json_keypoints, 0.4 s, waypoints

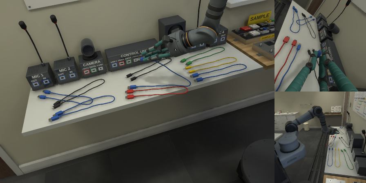R 745 66 900, 89 5 -45, 44 3 90, 19. Base. Camera 378 846 1389, 38 -68 -63, -91 -41 -11
{"arm": {"points": [638.0, 59.5, 953.0, 736.6, 65.1, 882.2, 753.9, 66.2, 916.9]}, "base": [0.0, 0.0, 0.000]}

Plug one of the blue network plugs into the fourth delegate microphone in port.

{"arm": {"points": [598.6, 46.5, 979.5, 698.5, 34.4, 912.6, 711.3, 32.9, 938.1]}, "base": [-1.7, -0.2, 0.000]}
